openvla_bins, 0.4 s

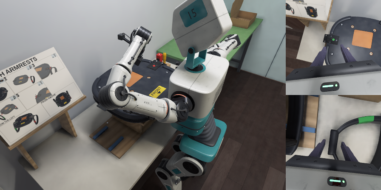R 310 -80 1621, -12 63 77, 61 -56 55, 68. L -104 -90 991, -40 59 70, 31 -63 71, 61. Base. Camera 1057, -3 -75 -66

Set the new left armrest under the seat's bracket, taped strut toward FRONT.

129 135 135 128 128 128 135 128 128 128 128 128 128 121 128 128 128
